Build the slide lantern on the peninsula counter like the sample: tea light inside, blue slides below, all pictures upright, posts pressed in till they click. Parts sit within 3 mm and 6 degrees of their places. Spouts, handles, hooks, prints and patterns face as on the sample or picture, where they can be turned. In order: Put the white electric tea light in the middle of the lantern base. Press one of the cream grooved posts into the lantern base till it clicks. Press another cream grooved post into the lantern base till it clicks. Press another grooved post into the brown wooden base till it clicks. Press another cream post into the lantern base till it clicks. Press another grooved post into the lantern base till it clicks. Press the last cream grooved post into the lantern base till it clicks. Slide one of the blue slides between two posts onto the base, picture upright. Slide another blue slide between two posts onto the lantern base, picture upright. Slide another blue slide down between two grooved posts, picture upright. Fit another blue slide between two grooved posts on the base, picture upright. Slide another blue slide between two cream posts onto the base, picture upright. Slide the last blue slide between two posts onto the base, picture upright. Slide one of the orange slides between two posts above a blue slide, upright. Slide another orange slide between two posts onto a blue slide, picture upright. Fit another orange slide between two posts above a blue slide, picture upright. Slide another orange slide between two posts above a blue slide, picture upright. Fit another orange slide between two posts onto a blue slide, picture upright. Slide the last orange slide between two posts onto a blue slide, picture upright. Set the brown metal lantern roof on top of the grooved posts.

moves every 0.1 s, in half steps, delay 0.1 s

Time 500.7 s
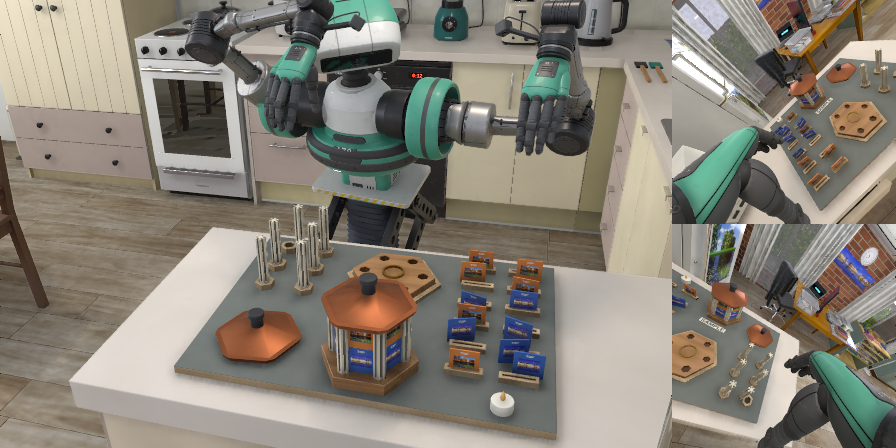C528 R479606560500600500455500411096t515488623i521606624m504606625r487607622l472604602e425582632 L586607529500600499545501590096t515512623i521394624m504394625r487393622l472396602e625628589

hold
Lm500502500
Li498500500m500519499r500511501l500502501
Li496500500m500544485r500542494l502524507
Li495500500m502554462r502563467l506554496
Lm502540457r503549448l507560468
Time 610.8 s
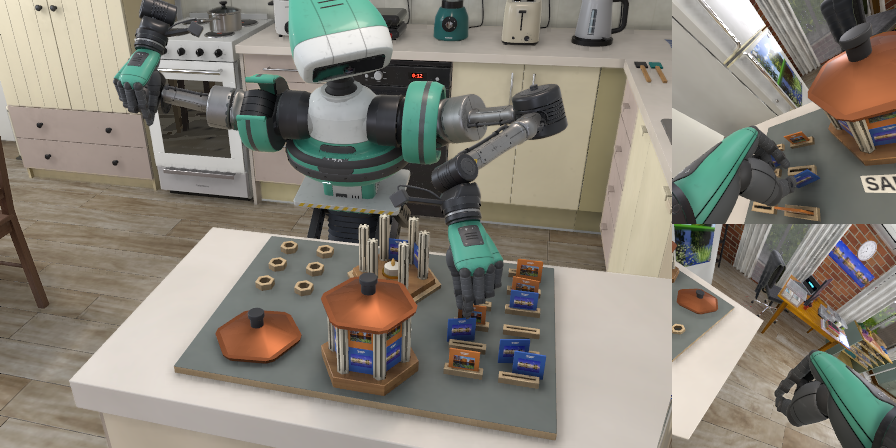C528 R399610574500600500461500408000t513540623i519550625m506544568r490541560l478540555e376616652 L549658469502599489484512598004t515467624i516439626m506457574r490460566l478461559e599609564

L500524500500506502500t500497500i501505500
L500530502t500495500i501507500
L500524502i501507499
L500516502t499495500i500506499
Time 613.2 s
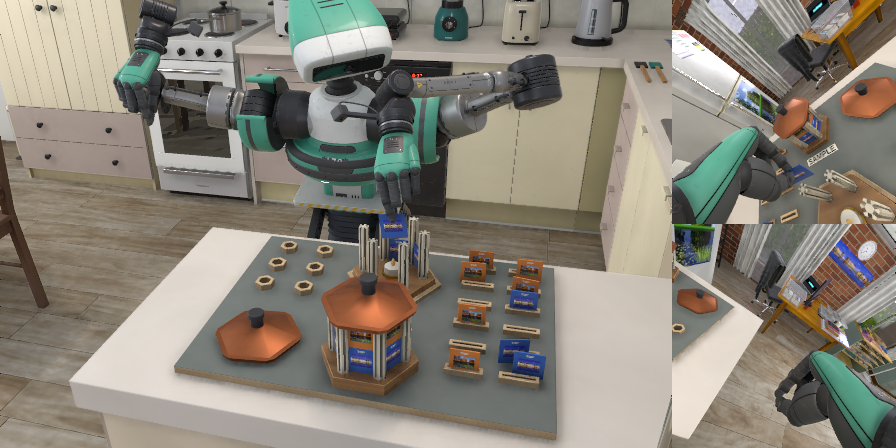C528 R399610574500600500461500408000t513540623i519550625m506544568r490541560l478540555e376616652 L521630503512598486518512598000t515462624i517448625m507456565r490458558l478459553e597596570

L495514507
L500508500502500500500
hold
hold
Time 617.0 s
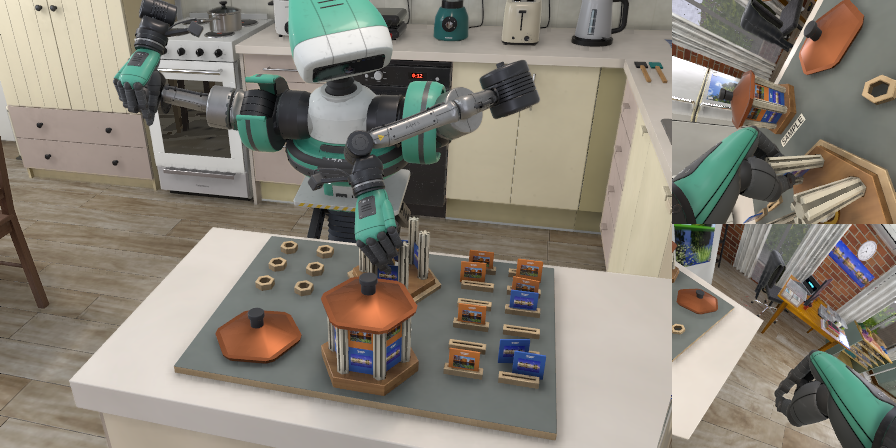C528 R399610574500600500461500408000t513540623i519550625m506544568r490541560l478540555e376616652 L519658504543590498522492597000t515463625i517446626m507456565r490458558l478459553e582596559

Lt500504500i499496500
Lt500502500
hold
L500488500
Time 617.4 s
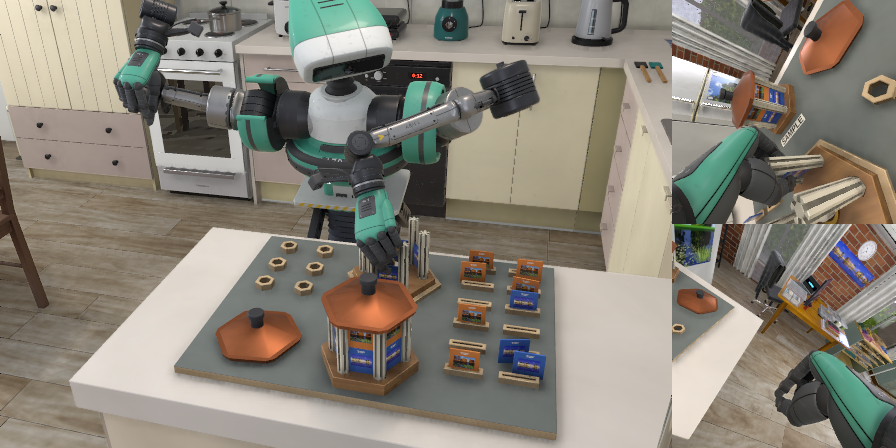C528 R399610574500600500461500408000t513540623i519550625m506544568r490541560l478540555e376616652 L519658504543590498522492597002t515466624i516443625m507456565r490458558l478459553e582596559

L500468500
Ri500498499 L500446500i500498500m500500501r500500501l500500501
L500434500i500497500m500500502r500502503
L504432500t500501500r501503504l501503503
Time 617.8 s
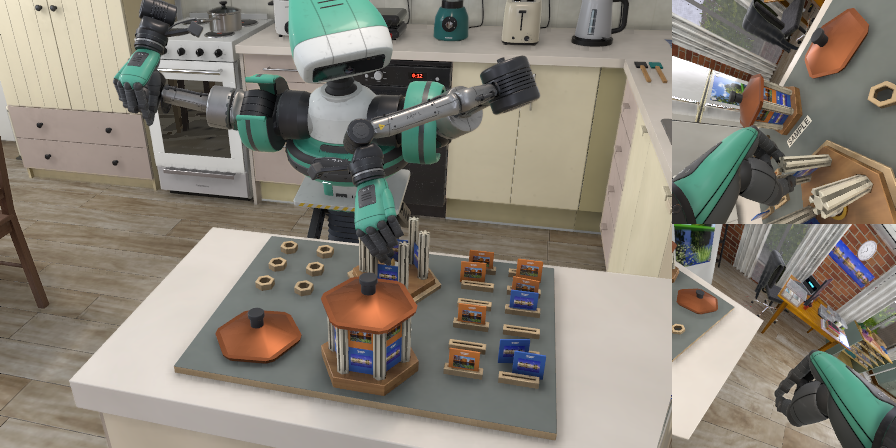C528 R399610574500600500461500408000t513540623i519550625m506544568r490541560l478540555e376616652 L519651504543590498522492597002t515466624i516442625m507455566r490459559l478459553e582594561

L512436497500500502500m500502505l501502504
L535452490499498508500r500500502l500501502e536506516
L566476482498498514500m500501504r500500502l500500502e569530522
L594500475496498521500l500500502
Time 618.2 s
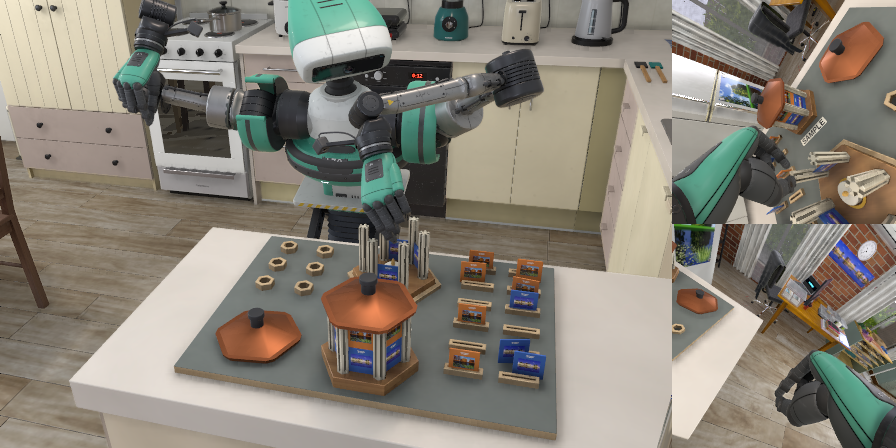C528 R399610574500600500461500408000t513540623i519550625m506544568r490541560l478540555e376616652 L523640503540592497521494597003t515467624i516440625m507457571r490461563l478461556e585592564

L608516473495498523500m500500502r500500502
L610522473495498523500m500499502l501500502
L608526473495498523500r500499501
L605530472497496523500r500499501l500500501
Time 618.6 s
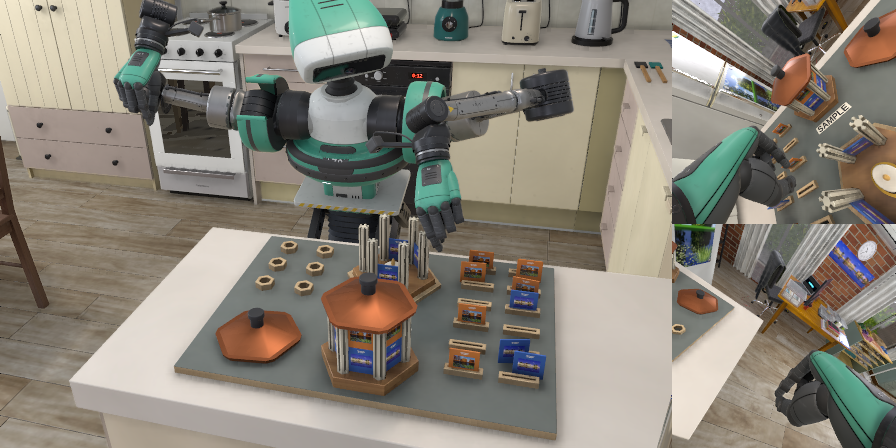C528 R399610574500600500461500408000t513540623i519550625m506544568r490541560l478540555e376616652 L544643497525597495521500598004t515467624i516440625m507457574r490461565l479461559e604603572

L605532472497496523500
L606532474494498521500
L608532473494498521500
L598532477494498521500
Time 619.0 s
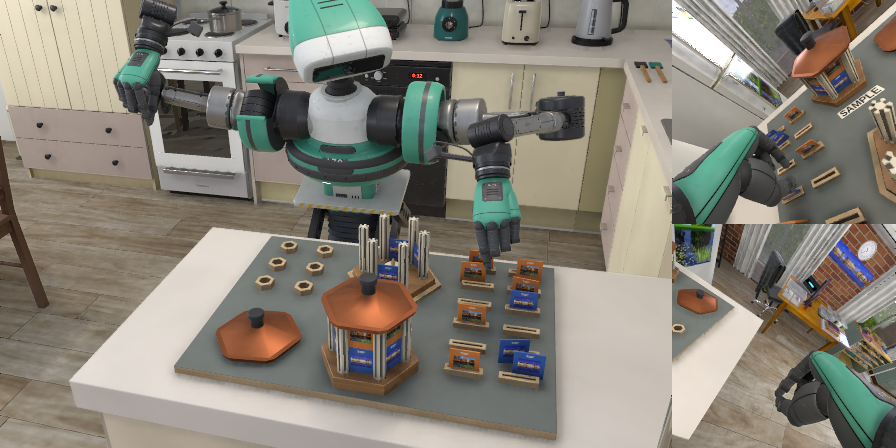C528 R399610574500600500461500408000t513540623i519550625m506544568r490541560l478540555e376616652 L565650492510599492519506598004t515467624i516440625m507456574r490460566l478461560e617619582

Ri500497499 L582532478496496519500
L555528486497498510500
L525524493498498504500
L506518499
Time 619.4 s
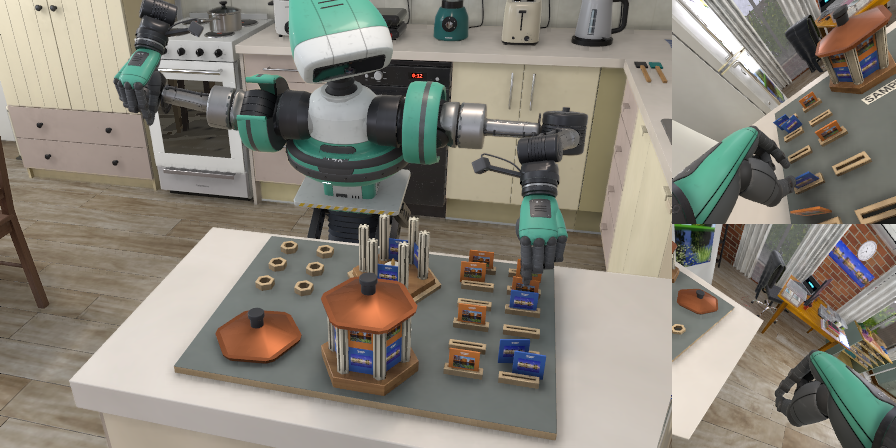C528 R399610574500600500461500408000t513540623i518550625m506544568r490541560l478540555e376616652 L579656488499599490517510598004t515467624i516440625m507456574r490460566l478461560e622630590

L500508502500500500500
hold
L500498500
hold
hold
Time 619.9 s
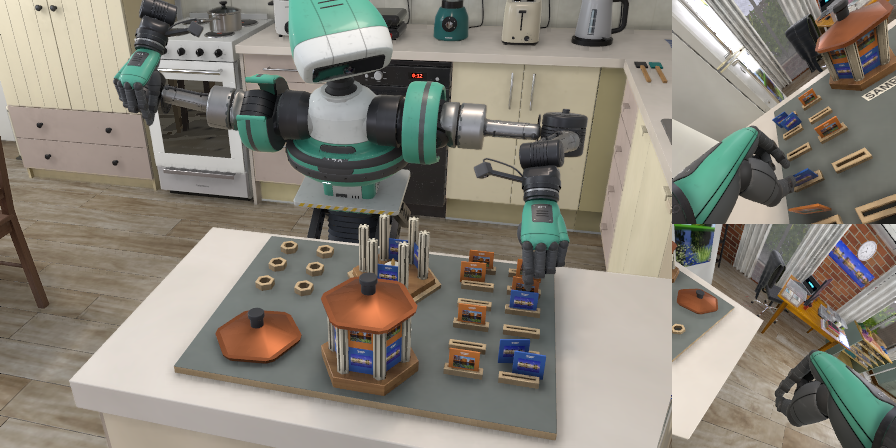C528 R399610574500600500461500408000t513540623i518550625m506544568r490541560l478540555e376616652 L579658488499599490517510598004t515467624i516440625m507456574r490460566l478461560e622632590

hold
L498512500500502500500
L498524500t500498500i500502500
L500530500500502500500t500496500i500504500
L500524500i500504500
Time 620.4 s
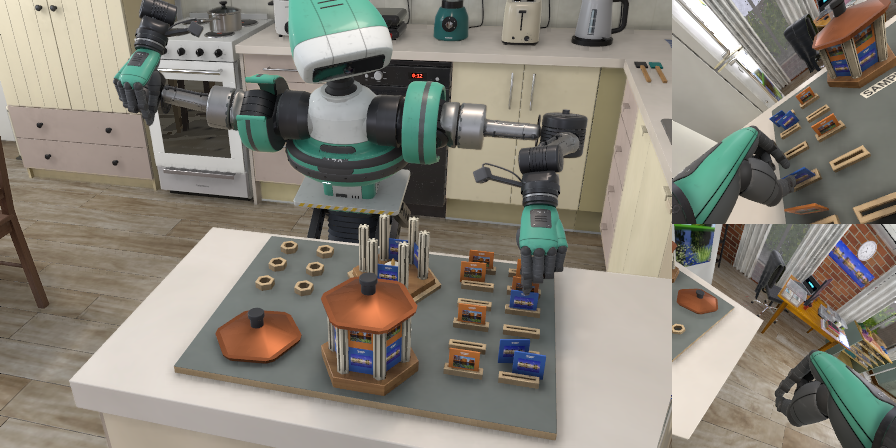C528 R399610574500600500461500408000t513540623i518550625m506544568r490541560l478540555e376616652 L579661488499599490517510598003t515466624i516441625m507456574r490460566l478461560e622632591

L500516500t500496500i501505500
Lt500496500i501505500
Li501505500
Lt500499500i500503500
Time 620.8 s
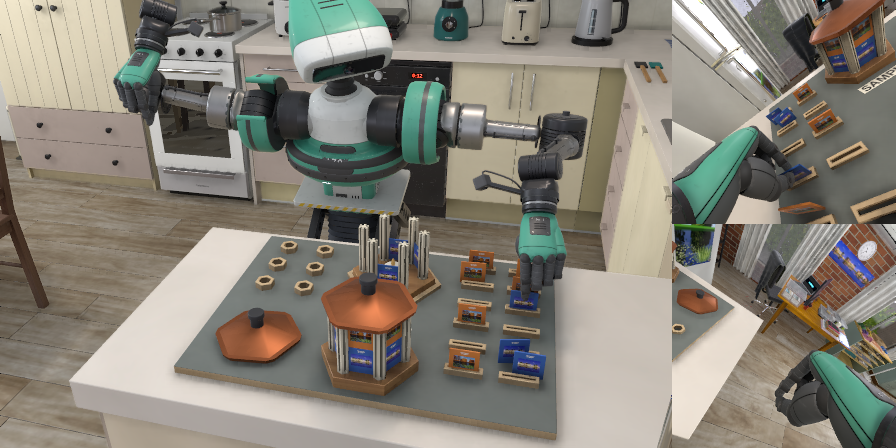C528 R399610574500600500461500408000t513540623i518550625m506544568r490541560l478540555e376616652 L579664488499599490518510598000t515462624i517446626m507456574r490460566l478461560e622633591

Lt500497499i500505498m500500499l500500499
Lt501494498i501506497m500500497r500500497l501500497
Lt501492498i501506498
L500488500i501507498m500500497r500500497l501499497
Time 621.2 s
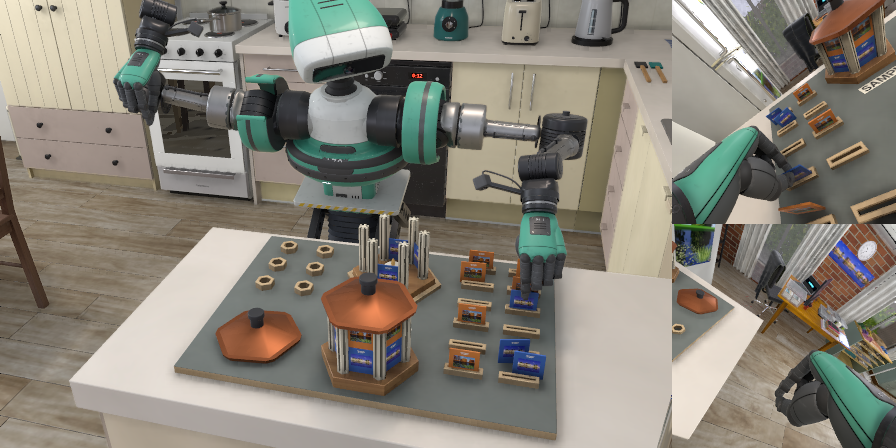C528 R399610574500600500461500408000t513540623i518550625m506544568r490541560l478540555e376616652 L579664488499599490518510598000t515461624i517447625m507456572r490460564l479461558e622633591

L500470500m500500497r500500497l500500498
L494444503498508498500m500500497r500500497l500500498
L485422506498522496500
L463414514500532496500m500500497r500499498l500499498
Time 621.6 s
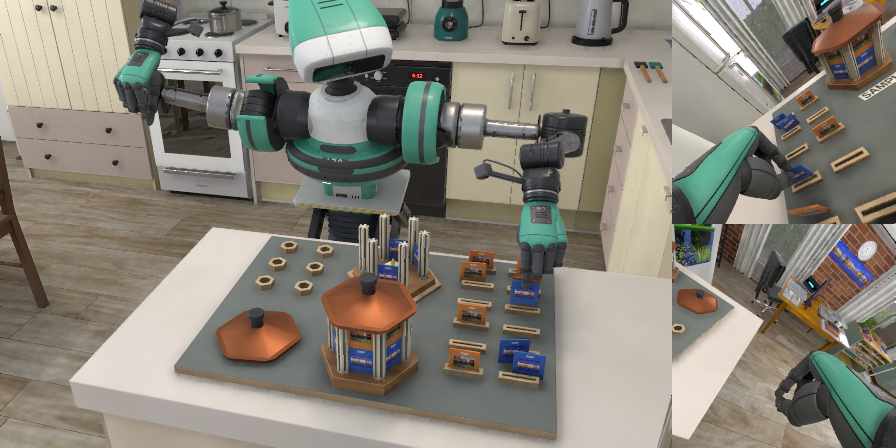C528 R399610574500600500461500408000t513540623i518550625m506544568r490541560l478540555e376616652 L578657488499599489521511597000t515461624i516447626m507456569r491460560l479461555e622632590

Ri500498499 L440418523500538496500
L421432531500540496500
L412446536498540496500t500493498r499499499l500499499
L406456539498540496500e488472479
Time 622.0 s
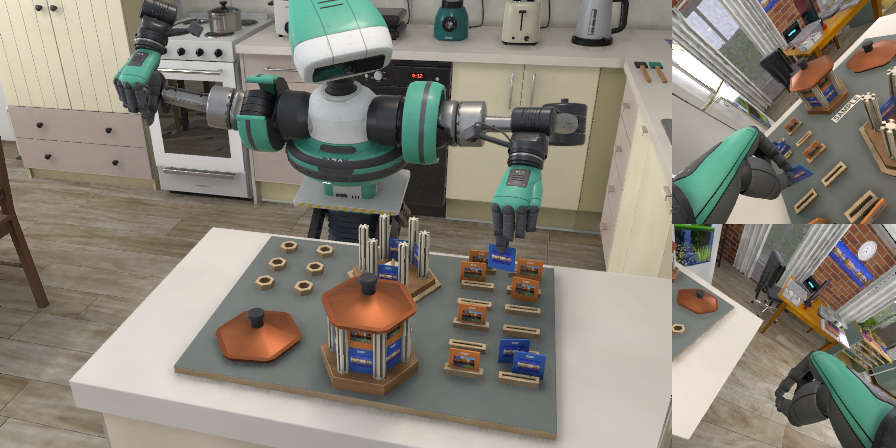C528 R399610574500600500461500408000t513540623i518550625m506544568r490541560l478540555e376616652 L566641493499599488546511588000t515461624i516447626m507456566r491459559l479460553e620625587

L404464539498540496500
L402470540498540496500
L400470540496538496500
L400472542496538498500
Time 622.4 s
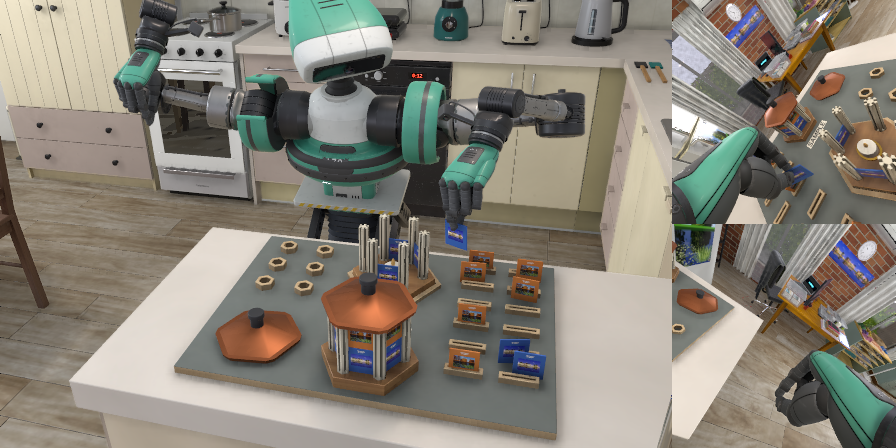C528 R399610574500600500461500408000t513540623i518550625m506544568r490541560l478540555e376616652 L546634501499599486569510572000t515461625i516447626m507456566r490459558l478459553e617618583

L400474542498540498500
L400478542498540498500
L400482540496540498500
L406492539496538500500
